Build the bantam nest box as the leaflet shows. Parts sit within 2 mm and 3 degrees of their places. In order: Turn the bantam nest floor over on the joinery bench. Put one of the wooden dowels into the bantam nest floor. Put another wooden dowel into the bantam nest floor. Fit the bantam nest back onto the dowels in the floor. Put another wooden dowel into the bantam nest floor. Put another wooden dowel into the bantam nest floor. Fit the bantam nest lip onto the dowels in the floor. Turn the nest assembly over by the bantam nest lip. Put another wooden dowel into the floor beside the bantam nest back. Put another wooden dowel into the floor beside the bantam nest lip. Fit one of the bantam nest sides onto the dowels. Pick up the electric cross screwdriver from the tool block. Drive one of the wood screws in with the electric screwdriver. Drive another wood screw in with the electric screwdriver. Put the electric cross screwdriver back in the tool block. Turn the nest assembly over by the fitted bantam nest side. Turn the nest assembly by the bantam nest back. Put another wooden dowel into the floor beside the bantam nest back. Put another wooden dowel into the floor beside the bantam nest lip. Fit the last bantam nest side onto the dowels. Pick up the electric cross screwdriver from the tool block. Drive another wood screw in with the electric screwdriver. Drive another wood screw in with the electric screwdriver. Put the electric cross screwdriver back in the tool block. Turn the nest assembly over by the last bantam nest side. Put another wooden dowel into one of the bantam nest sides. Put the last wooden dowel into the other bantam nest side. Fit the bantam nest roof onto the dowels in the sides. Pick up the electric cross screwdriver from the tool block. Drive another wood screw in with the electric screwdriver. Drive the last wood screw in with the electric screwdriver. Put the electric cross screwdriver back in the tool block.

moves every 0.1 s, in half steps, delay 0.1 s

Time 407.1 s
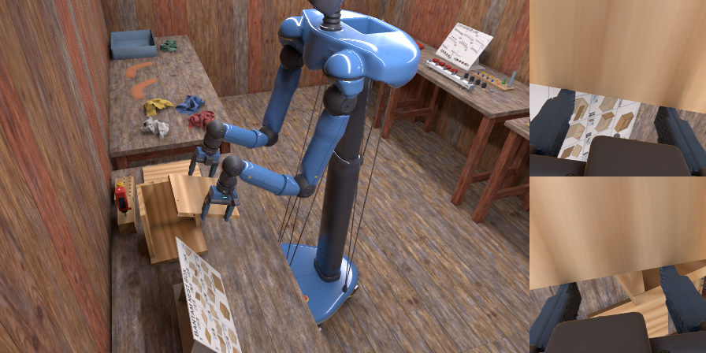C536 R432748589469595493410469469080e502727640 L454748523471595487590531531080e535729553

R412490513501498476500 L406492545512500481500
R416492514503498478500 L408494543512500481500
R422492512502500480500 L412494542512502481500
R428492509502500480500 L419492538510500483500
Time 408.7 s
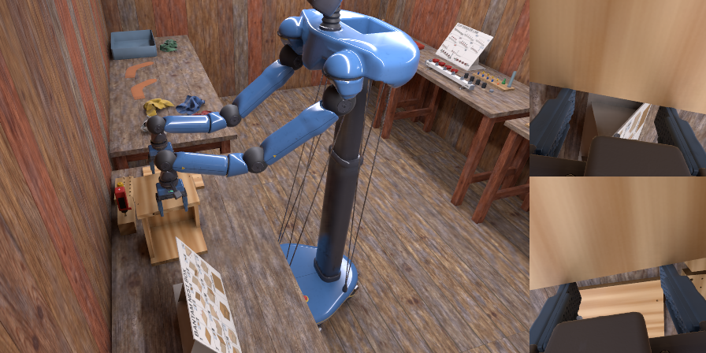C536 R396752600500600502406500466080e468700633 L419752534501600499594500534080e497701550

R525496495493502509500 L513500524501500510500
R523496495 L511500524503500508500
hold
hold
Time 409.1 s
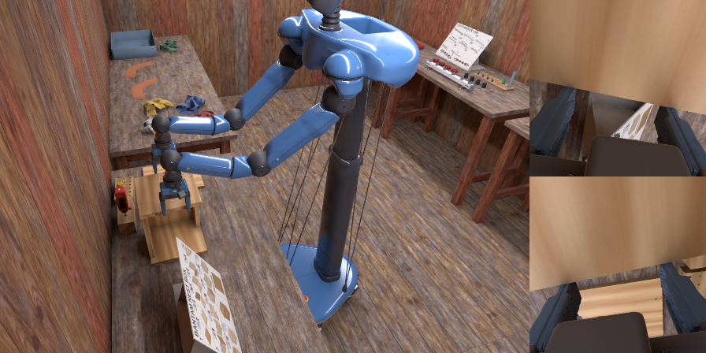C536 R399752601495600501406496466080e472706635 L422752536497600498594504534080e502706551

L494496513504500502500
hold
hold
R508494487
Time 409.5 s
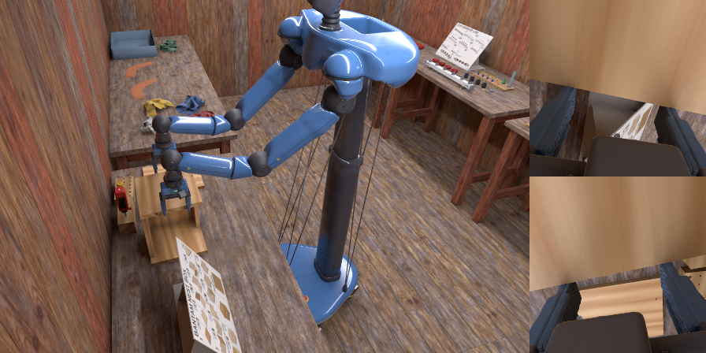C536 R398752601495600501406496466080e472706635 L422753536497600497594504534080e502706551

hold
R508490487 L496490516
R506488487 L496486516
R506492487494500503500 L496488514503500506500
